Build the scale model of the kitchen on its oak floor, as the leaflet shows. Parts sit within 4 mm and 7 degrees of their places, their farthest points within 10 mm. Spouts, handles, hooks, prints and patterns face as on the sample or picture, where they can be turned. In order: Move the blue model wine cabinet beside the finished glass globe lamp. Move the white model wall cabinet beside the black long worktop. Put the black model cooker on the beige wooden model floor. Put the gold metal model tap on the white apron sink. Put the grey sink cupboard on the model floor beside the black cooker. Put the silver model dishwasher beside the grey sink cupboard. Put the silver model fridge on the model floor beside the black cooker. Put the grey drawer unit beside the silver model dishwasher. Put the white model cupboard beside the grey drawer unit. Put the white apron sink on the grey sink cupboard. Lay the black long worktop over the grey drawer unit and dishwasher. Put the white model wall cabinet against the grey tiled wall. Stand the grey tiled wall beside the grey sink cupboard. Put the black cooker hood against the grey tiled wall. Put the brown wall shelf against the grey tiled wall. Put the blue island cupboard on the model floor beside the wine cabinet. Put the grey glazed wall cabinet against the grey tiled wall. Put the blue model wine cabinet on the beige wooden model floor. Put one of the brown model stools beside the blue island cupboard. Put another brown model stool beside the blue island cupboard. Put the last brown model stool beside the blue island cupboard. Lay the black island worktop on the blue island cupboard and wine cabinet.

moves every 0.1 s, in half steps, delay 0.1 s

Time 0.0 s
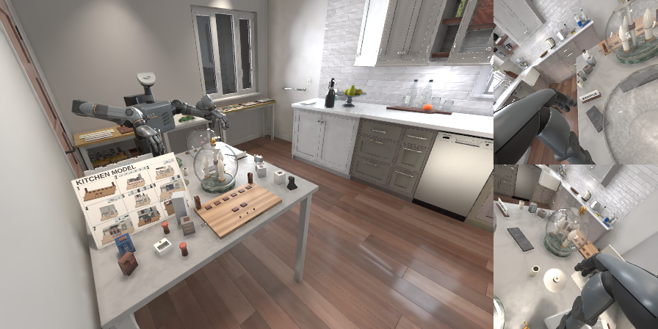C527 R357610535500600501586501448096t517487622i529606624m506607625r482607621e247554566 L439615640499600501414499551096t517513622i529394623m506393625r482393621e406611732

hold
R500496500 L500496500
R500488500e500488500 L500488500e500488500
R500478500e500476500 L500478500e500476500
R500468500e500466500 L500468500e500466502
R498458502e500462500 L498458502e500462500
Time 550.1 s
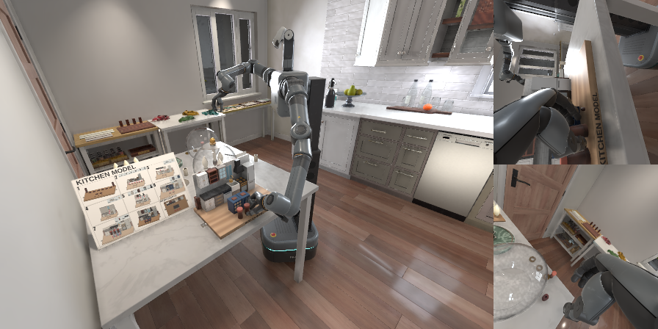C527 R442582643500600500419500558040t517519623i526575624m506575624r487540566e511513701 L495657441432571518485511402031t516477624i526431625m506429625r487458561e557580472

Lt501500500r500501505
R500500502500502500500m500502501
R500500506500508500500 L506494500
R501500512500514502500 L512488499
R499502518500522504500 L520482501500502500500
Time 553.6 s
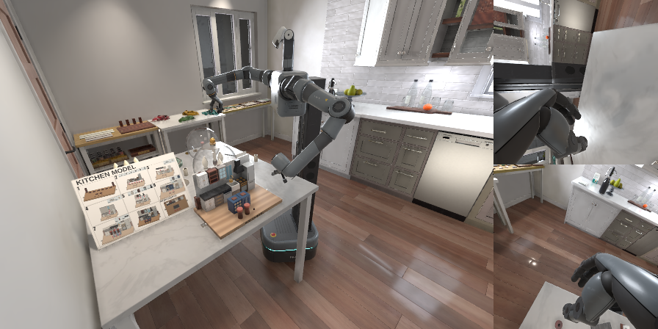C527 R430592676468595502581526553042t517518623i526576624m506576625r487540567e501524697 L535648510457571556421501439032t517478624i526429625m506429625r487460566e598555472

R489514513489530509500
R489516511489530509500
R491516513489532509500
R491516511487530509500
R491516511487530509500
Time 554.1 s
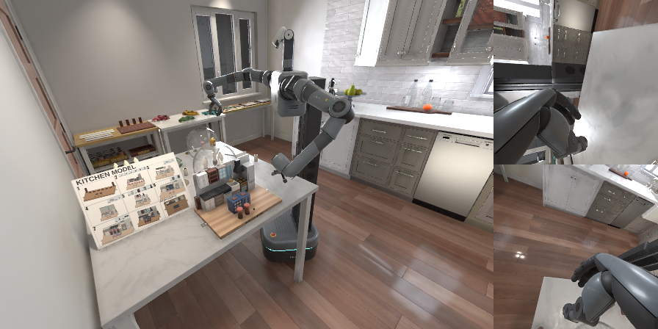C527 R427597680461592502590538520042t517518623i526576624m506576625r487540567e502527698 L535648510457571556421501439032t517478624i526429625m506429625r487460566e598555472

R491518511487530509500
R491518509487528509500
R488520507485528509500
R490522507485530509500
R490522507485530509500
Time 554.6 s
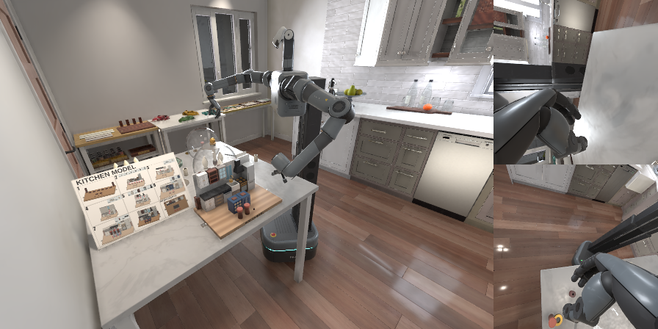C527 R423602682455589502588545488042t517518623i526576624m506576625r487540567e504531700 L535648510457571556421501439032t517478624i526429625m506429625r487460566e598555472

R490522507485528509500
R488524505485528511500
R488526505483528511500
R490526505483528509500
R490526503483526509500
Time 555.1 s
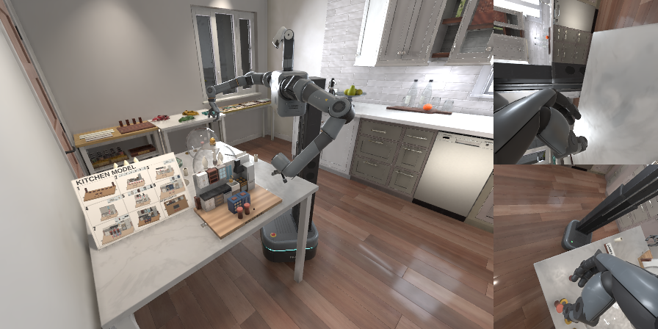C527 R420608684447585503577549458042t517518623i526576624m506576625r487540567e506535702 L535648510457571556421501439032t517478624i526429625m506429625r487460566e598555472

R490528503483526511500
R490530503481526511500
R490532499481526511500
R490534497481526509500
R490536497481526511500
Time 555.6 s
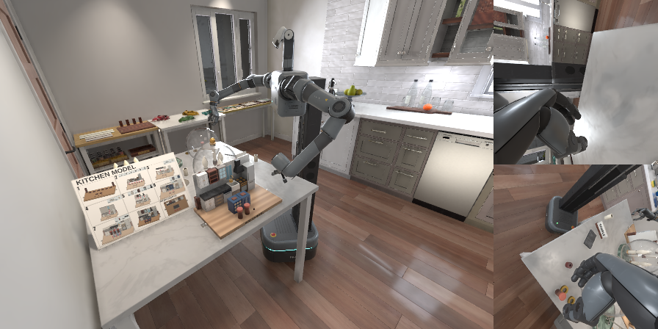C527 R417617684441580503558545432042t517518623i526576624m506576625r487540567e510540704 L535648510457571556421501439032t517478624i526429625m506429625r487460566e598555472

R490538497481524511500
R490538495479524511500
R490542495479524511500
R490544493479524511500
R489546489479524511500e512536499
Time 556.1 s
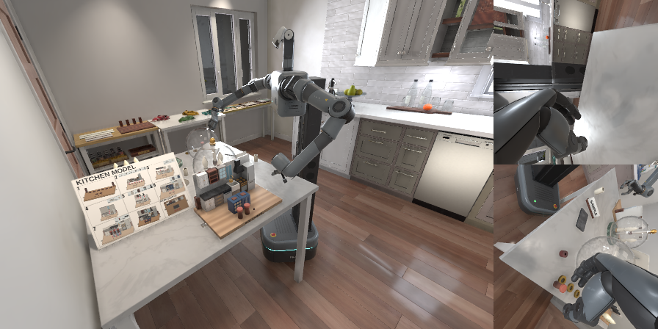C527 R414627683434575503535534413042t517518623i526576624m506576625r487540567e514549705 L535648510457571556421501439032t517478624i526429625m506429625r487460566e598555472

R489548487479522511500
R489552485479522511500
R489556481479522511500
R487560479477522511500
R484564473477522511500
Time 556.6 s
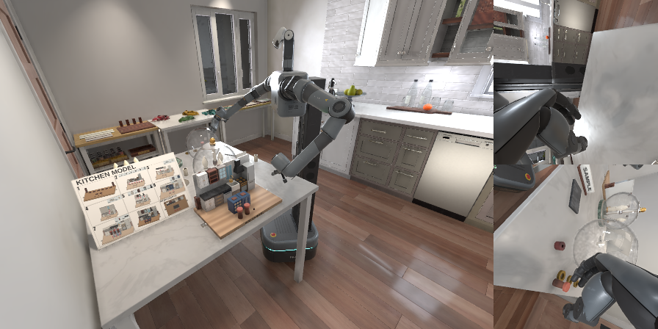C527 R411640679428569503514519403042t517518623i526576624m506576625r487540567e517562703 L535648510457571556421501439032t517478624i526429625m506429625r487460566e599555472

R484564469479520509500
R486554467484516507500
R488540471490510505500
R491522479494506502500
R493512486
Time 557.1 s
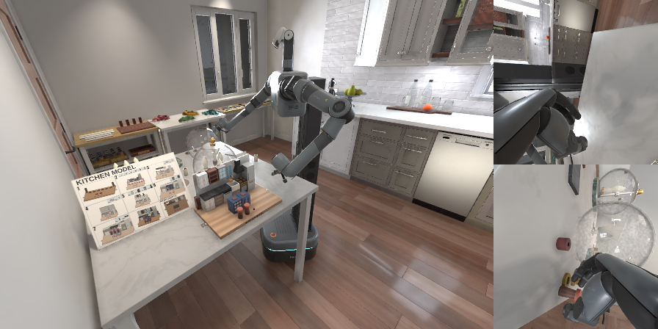C527 R406656671424565503497501400042t517518623i526576624m506576625r487540567e517579693 L535648509457571556421501439032t517478624i526429625m506429625r487460566e599555472

R496506494498502500500
R498502496
hold
hold
hold
R494502496
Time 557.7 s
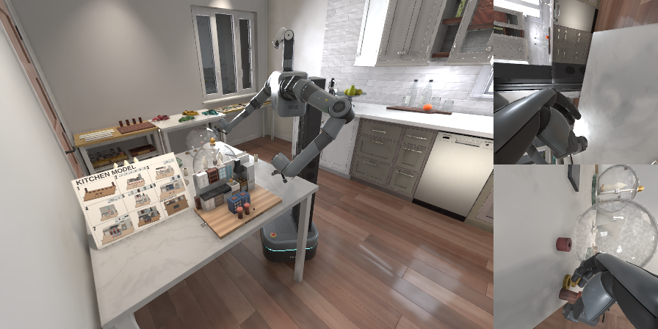C527 R405657669424565503496500400042t517518623i526576624m506576625r487540567e517581691 L535648510457571556421501439032t517478624i526429625m506429625r487460566e599555472

R486508495
R476510494
R471510492
R472508494
R476504498
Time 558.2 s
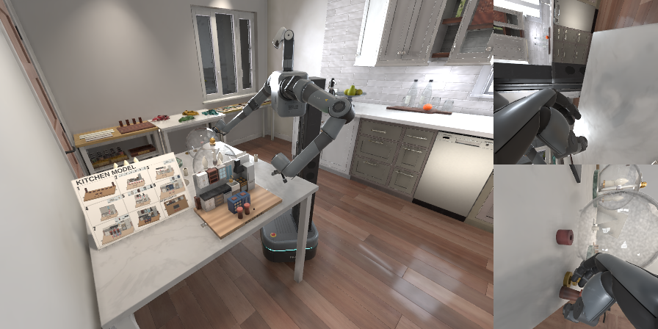C527 R400659668424565503496500400042t517518623i526576624m506576625r487540567e511582685 L535648510457571556421501439032t517478624i526429625m506429625r487460566e599555472

R484502499
R490500501
hold
R498500502
hold
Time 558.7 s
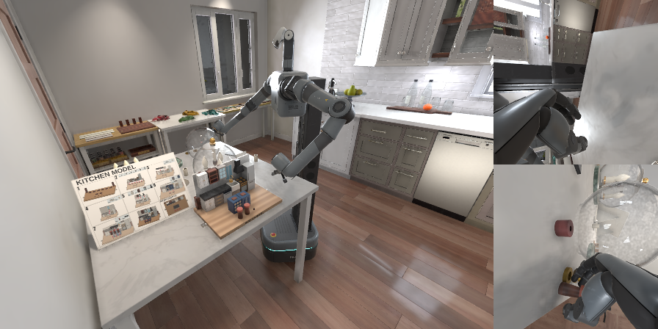C527 R396659668424565503496500400042t517518623i526576624m506576625r487540567e506583680 L535648510457571556421501439032t517478624i526429625m506429625r487460566e599555472

hold
R502502500t500503501i500498501m500497500
R504504500t500505501i500496501m500495500
Rt500505500i500495500m500495500
Rt500505500i499493500m500495500
Rt500505500i499493500m500495500
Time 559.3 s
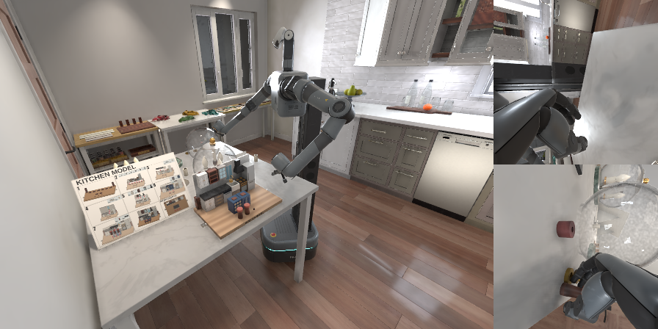C527 R397660668424565503496500400034t517522624i526572625m506572625r487540567e507583680 L535648510457571556421501439032t517478624i526429625m506429625r487460566e599555472

Ri499494500m500495500
Rt500505500i500499500m500495500
Rt500505500m500495500
Rt500505500i500502500m500495500
Rt500505500m500495500
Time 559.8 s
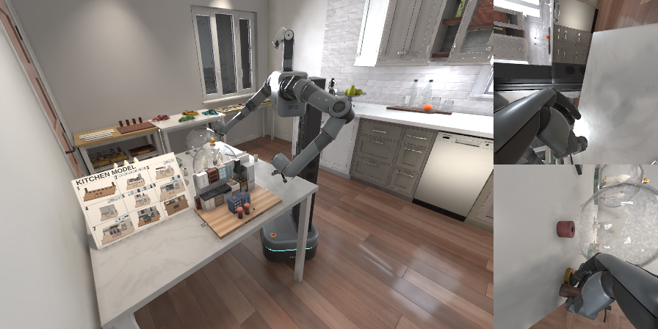C527 R397660668424565503496500400020t517529624i525566625m506564625r487540567e507583680 L535648510457571556421501439032t517478624i526429625m506429625r487460566e599555472

Rt500501499i500498499m500499499
Rt500505498i500495499m500498498r500500499
Rt501510497i499493499m500495498r500500497
Rt501513497i499493499m500494498
Rr500500497
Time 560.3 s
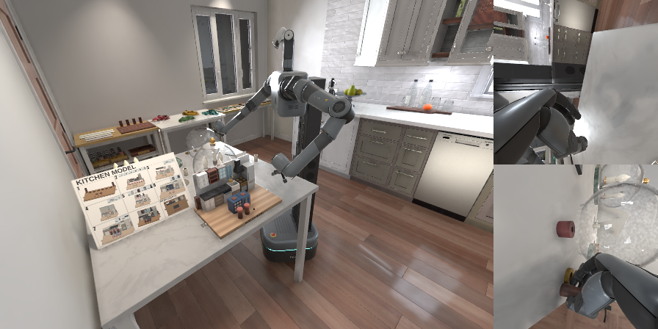C527 R397660668424565503496500400016t517531623i525565625m506562624r487541566e507583680 L535648510457571556421501439032t517478624i526429625m506429625r487460566e599555472

Rt501509497i500495498m500496498r500500497
Rr500500497
R500496500r500500497
R500490500r500500497
R502484504
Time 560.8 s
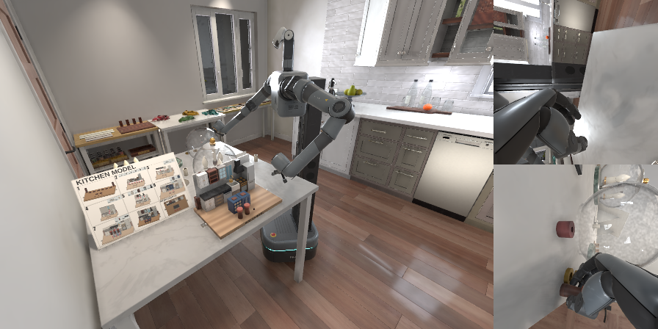C527 R397660668424565503496500400015t517531623i525565624m506561624r487541561e507583680 L535648510457571556421501439032t517478624i526429625m506429625r487460566e599555472

R504476506t501509498r500501497
R509466511
R515462515
R515470515r500501499
R511478511
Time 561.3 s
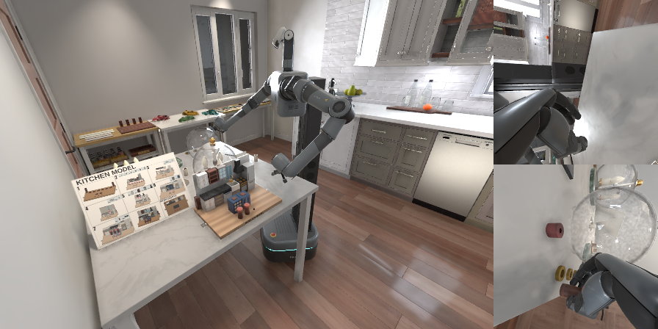C527 R399652670424565504495500400015t517531623i525565624m506561624r487542557e511579689 L535648510457571556421501439032t517478624i526429625m506429625r487460566e599555472

R506488508
R502496504
hold
hold
hold
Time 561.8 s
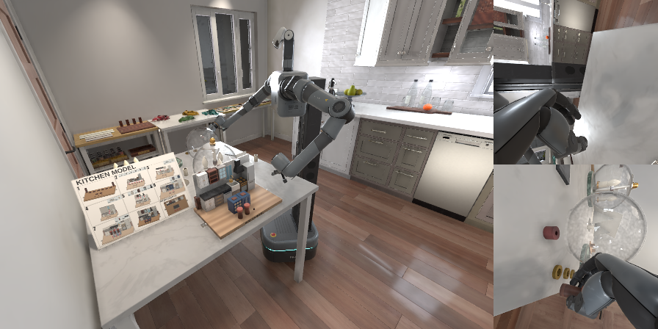C527 R400649672424565503496500400015t517531623i525565624m506561624r486542556e513577692 L535648510457571556421501439032t517478624i526429625m506429625r487460566e599555472

R516494507500498500500
R537486514500496500500
R559482514500492500500
R575476509500488500500
R590474496500486498500t502510497
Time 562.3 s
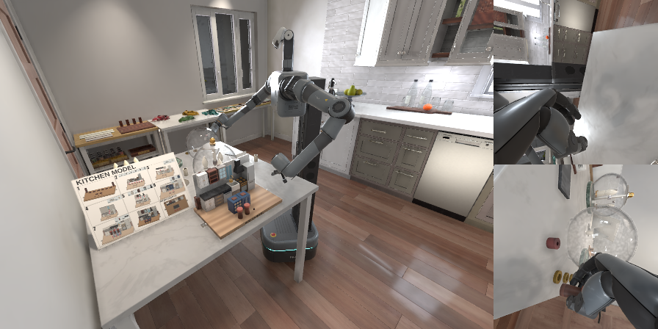C527 R408647674424565501499500400015t517531623i525565624m506561624r486542556e520574698 L535648509457571556421501439032t517478624i526429625m506429625r487460566e599555472

R597474480500482498500t502512497i500494499m500496499
R596478464500480496500t502513496i499493498m500495498
R591480452500480496500t501513496
R587482444502478496500i499492498m500494498
R584486439502478496500
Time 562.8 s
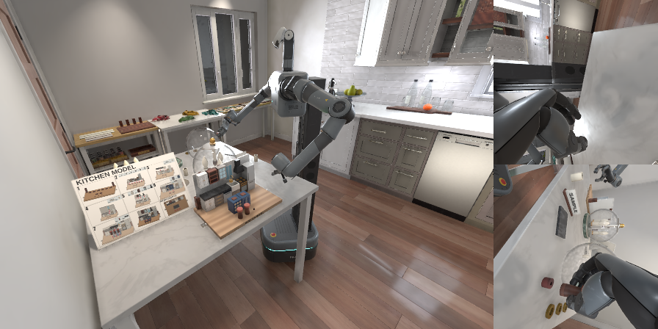C527 R436640666427567488517501401014t517532623i525565624m506561624r486542556e537563709 L535648510457571556421501439032t517478624i526429625m506429625r487460566e599555472

R580486433502478496500
R578488429502478496500
R574490429502476494500
R570490427500476494500
R565490426500476496500
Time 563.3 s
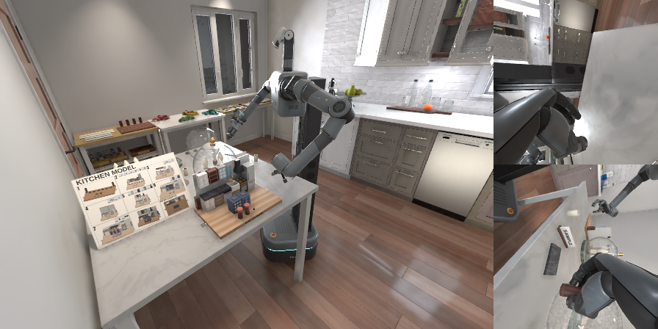C527 R458636647433570475537502407014t517532623i525565625m506561624r486542556e544554713 L535648510457571556421501439032t517478624i526429625m506429625r487460566e599555472

R563494426502476496500
R560494428502476496500
R556494428502476496500
R554496429502476496500
R552496429500476496500
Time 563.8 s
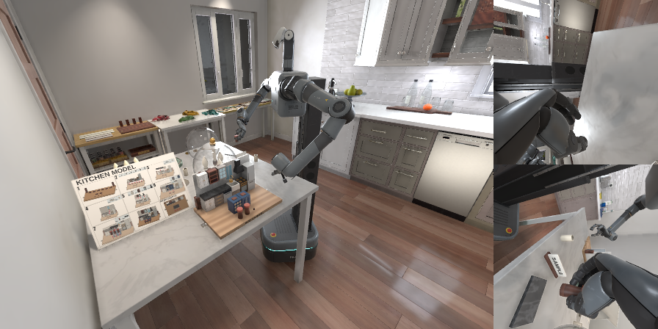C527 R475635626443573462557502418014t517532623i525565625m506561624r486542556e541551713 L535648510457571556421501439032t517478624i526429625m506429625r487460566e599555472

R550496431500476496500
R548498431500476498500
R546498433500476498500
R544498433500476498500
R540500435502476498500
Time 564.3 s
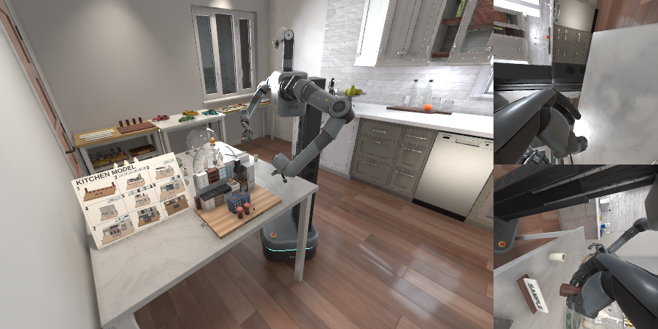C527 R489634606454574451574501433014t517532623i525565625m506561624r486542556e532556711 L535648510457571556421501439032t517478624i526429625m506429625r487460566e599555472

R540502435500476498500
R538502437500476498500
R536502440500476498500
R534504442498476498500
R534504442498476498500
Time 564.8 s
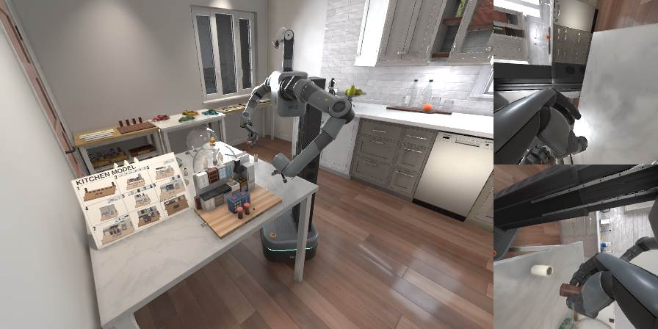C527 R500635589467574442587500451014t517532623i525565625m506561624r486542556e520564703 L535648510457571556421501439032t517478624i526429625m506429625r487460566e599555472

R533504444498476498500
R531506444498476500500
R529508446496476500500e461528452
R529508448496478500500
R527510450496478500500
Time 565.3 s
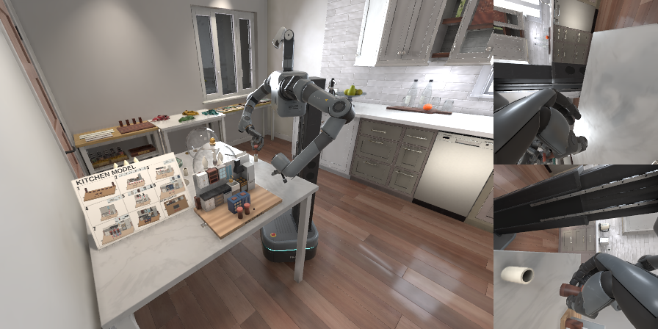C527 R510637573482573434596499472014t517532623i525565625m506561624r486542556e509574691 L535648509457571556421501439032t517478624i526429625m506429625r487460566e599555472

R527512452496476500500
R525514452496476500500
R521514455496478500500
R521518457494478500500
R521522459494478500500
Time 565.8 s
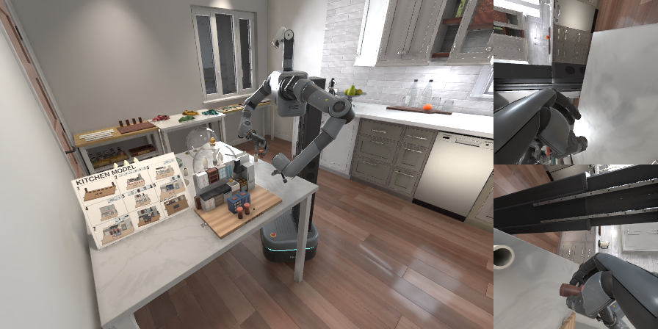C527 R517640560497570428600498494014t517532623i525565625m506561624r486542556e503581677 L535648510457571556421501439032t517478624i526429625m506429625r487460566e599555472

R520524463494478502500
R518528465494478502500
R514536469494480500500
R510540475496482500500
R507540486498488500500
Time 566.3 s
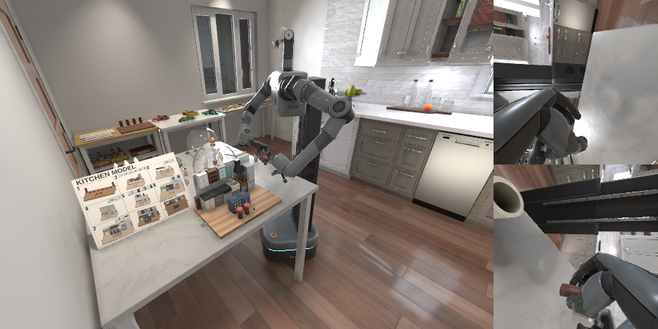C527 R522647551510566425599499513014t517532623i525565625m506561624r486542556e501588662 L535648510457571556421501439032t517478624i526429625m506429625r487460566e599555472

R503538492498492500500
R502530498t502512497
R500522500
R500516500
R500510500
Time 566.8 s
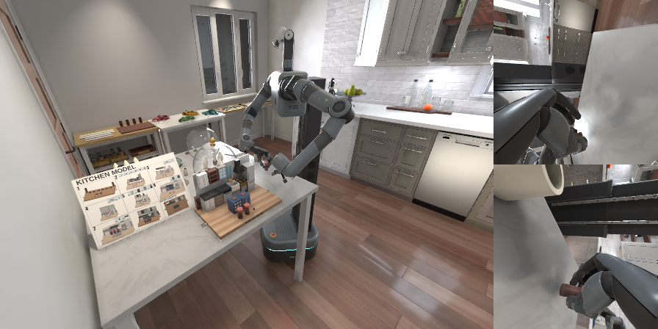C527 R524657548516564425598500520014t517532623i525565625m506561624r486542556e503592656 L535648510457571556421501439032t517478624i526429625m506429625r487460566e599555472

hold
hold
hold
R500504500
R500510500
R500510500
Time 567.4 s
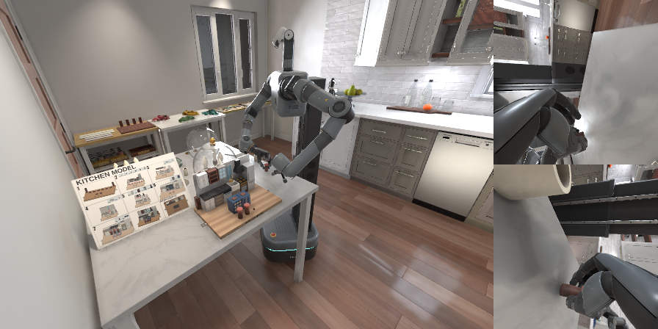C527 R523658548515565425598500520014t517532623i525565625m506561624r486542556e504593655 L535648510457571556421501439032t517478624i526429625m506429625r487460566e599555472

R500508500
R500508500
R500508502
R500508502
R500508502
R500508502
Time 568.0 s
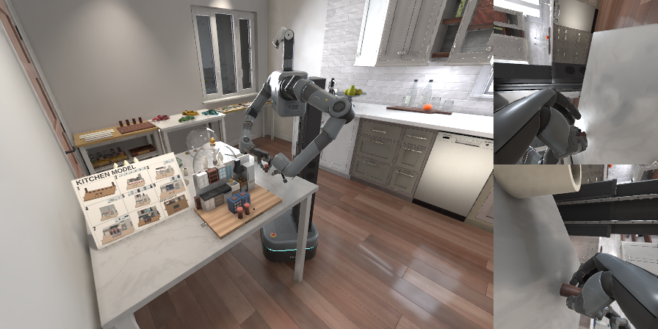C527 R523660548515564425598500520015t516532623i525564625m506561625r486542556e504593655 L535648510457571556421501439032t517478624i526429625m506429625r487460566e598555472

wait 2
Rt502506499i500496499m500497499 Lt500505500i501495500m500495500
Rt501500500i500499500m500499500
Rt500499500i500501500m500501500
Rt500499500i500502500m500502500
Rt500499500i500503500m500503500
Rt500498500i500503500m500503500
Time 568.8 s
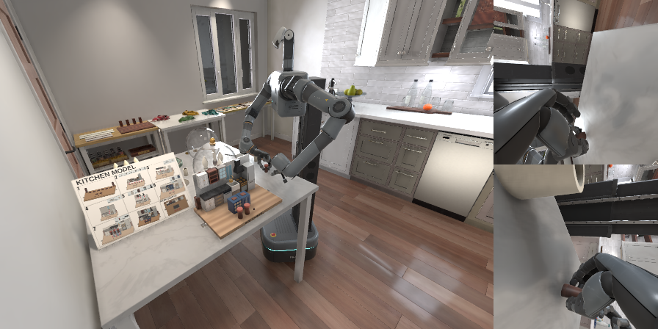C527 R523661548515564425598500520018t516529624i525566625m506562625r486542556e505594655 L535648510457571556421501439041t517482624i526424625m506424625r487460566e599555472

Rt501491500i501508500m500510500r500499504
Rt501488500i501511500m500513500r500498506
Ri501508500r500498507
Ri500503500r500499506
hold
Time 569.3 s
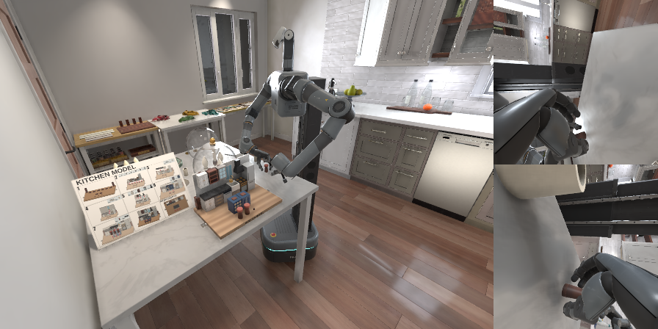C527 R524661548515565425598500520041t517518624i526577625m506575625r487540562e505594655 L535648510457571556421501439042t517482624i526424625m506424625r487460566e599555472

hold
Rr500500501
Rr500500501
R500496504
R499488510
R495476518
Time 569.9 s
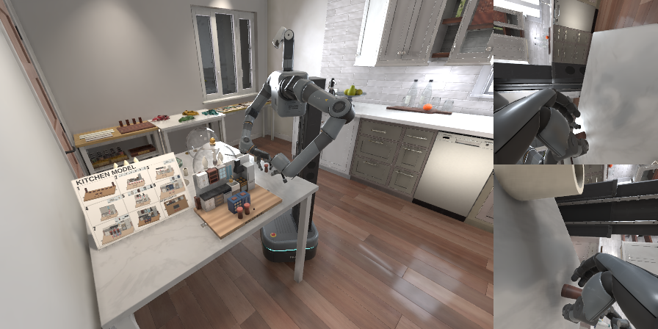C527 R524660549515565425598500520044t517517624i526577625m506577625r487540567e505594655 L535648509457571556421501439042t517482624i526424625m506424625r487460566e599555472

R492466527
R484456535502504500500
R477446548504510500500
R472442558506514498500
R468444566508518498500
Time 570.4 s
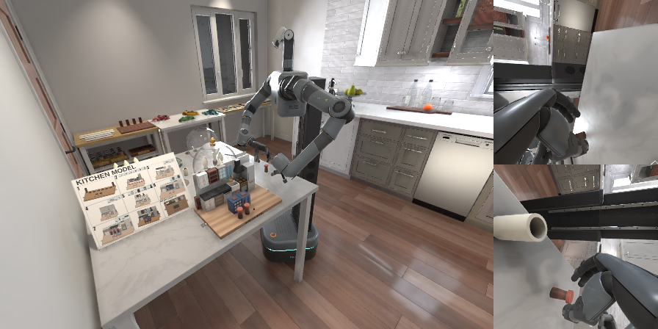C527 R519648559511566426599499514044t517516624i526577625m506577625r487540567e502588666 L535648509457571556421501439042t517482624i526424625m506424625r487460566e599555472

R468452570508520498500
R468460570508520498500
R468468568508522498500 L502502506
R468474568508522498500 L505504518500498500500
R468478568506522498500 L506508532500494500500
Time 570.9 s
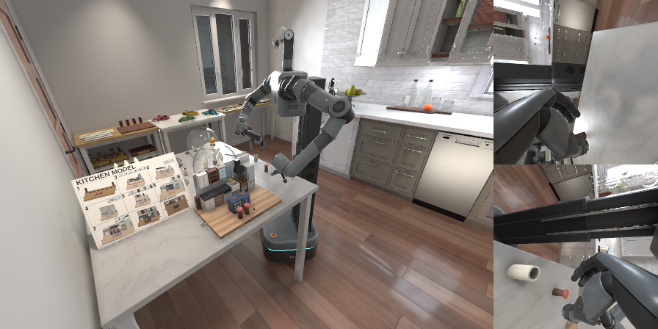C527 R510638576500571430600497497044t517516624i526577625m506577625r487540567e505575687 L535648510457571556421501439042t517482624i526424625m506424625r487460566e599555472

R470482568506522498500 L509512546500492500500
R470486568506522498500 L507514556500492500500
R472488568506522498500 L506514558498492500500
R472490568506522498500 L503516554498492502500
R470490568504524498500 L499518554500492502500
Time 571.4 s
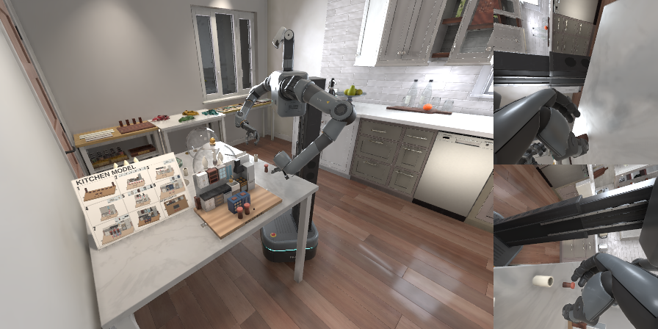C527 R501633597486576437596496473044t517516624i526577625m506577625r487540567e515563701 L537652524453571552426500433042t517482624i526424625m506424625r487460566e602558476

R472492568504524500500 L493518553500494500500
R472494568504522500500 L489518553500494500500
R472496568504524500500 L485518545
R472498570504524500500 L484516533500498500500
R472500570504524500500 L487512521500498500500
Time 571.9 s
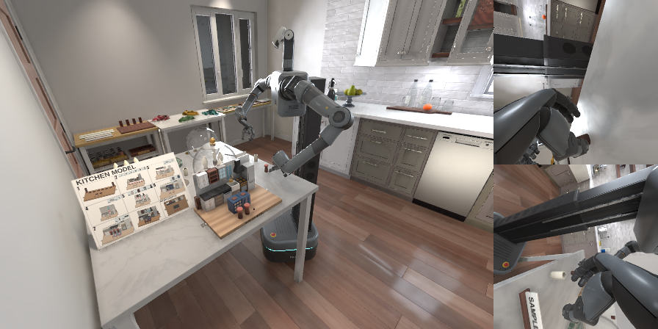C527 R493631614474578444589496454044t517516624i526577625m506577625r487540567e527551710 L534656537450571550429500429042t517482624i526424625m506424625r487460566e602565479

R472500568502524500500 L491508513
R474500570502524500500 L495504508
R474502570502524500500 L496502504
R472504570502524502500
R472504570502524502500
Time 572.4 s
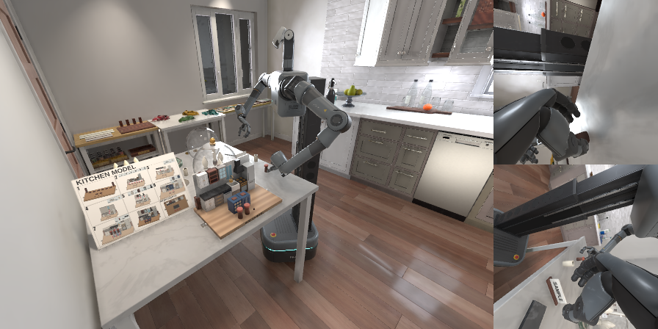C527 R484631636461580454574497433044t517516624i526577625m506577625r487540567e536540714 L532658540449571549430499429042t517482624i526424625m506424625r487460566e601569480

R474504572500524502500
R476506572500524502500
R474506572500524504500
R474506572500524504500
R474508572500524504500
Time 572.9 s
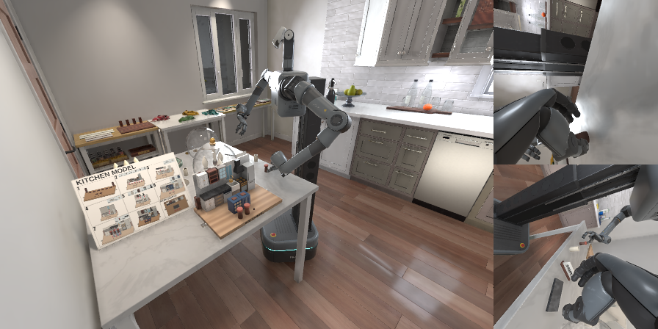C527 R476633656450579465557499418044t517516624i526577625m506577625r487540567e541533714 L532658540449571549430500429042t517482624i526424625m506424625r487460566e601569480

R474508572500524504500
R476508568498524504500
R478508564498522504500
R483508553500518502500
R488506539500512502500
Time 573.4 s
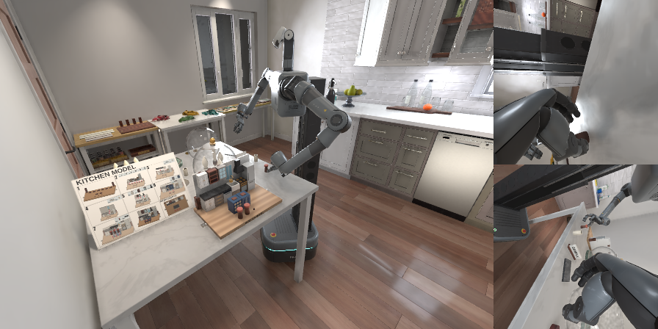C527 R469635675441577476538500408044t517516624i526577625m506577625r487540567e544531715 L532658540449571549430500429042t517482624i526424625m506424625r487460566e601569480

R491504523500508502500
R497502508
hold
R500500500
hold
L496500504
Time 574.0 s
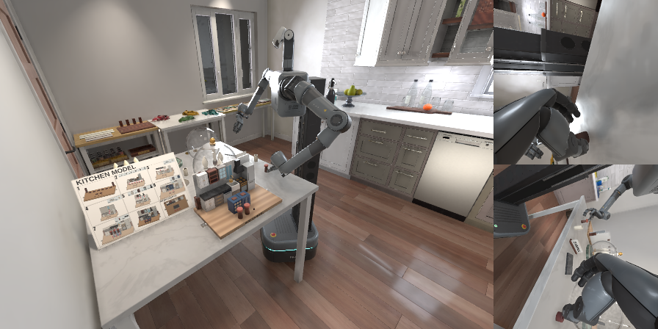C527 R468635680440577479533500406044t517516624i526577625m506577625r487540567e544531715 L532658540449571549430500429042t517482624i526424625m506424625r487460566e601569480

L493504510
L485506519
L480506525
L478506525
L479504521
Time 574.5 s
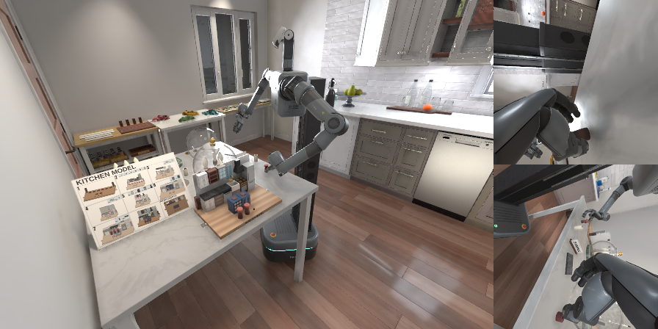C527 R468635680440577479533500406044t517516624i526577625m506577625r487540567e544531715 L528659545449571549430500429042t517482624i526424625m506424625r487460566e598572480

L485502515
L491500511
L494500506
L496500502
hold
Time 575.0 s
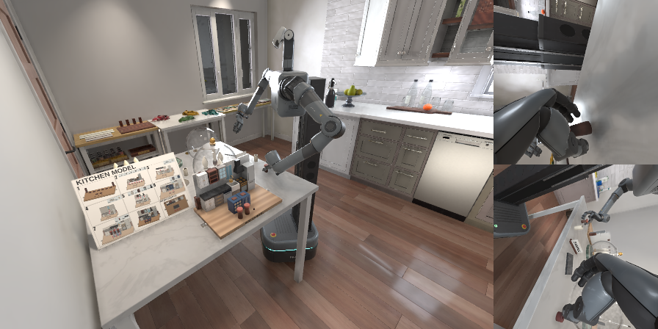C527 R468635680440577479533500406044t517516624i526577625m506577625r487540567e544531715 L525660548449571549430500429042t517482624i526424625m506424625r487460566e595576481

L500500500
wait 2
Lt500493500i500505500m500506499
hold
Lt500494500i500505500m500506500
Lt500495500i500505500m500505500
Lt500496500i500505500m500505500
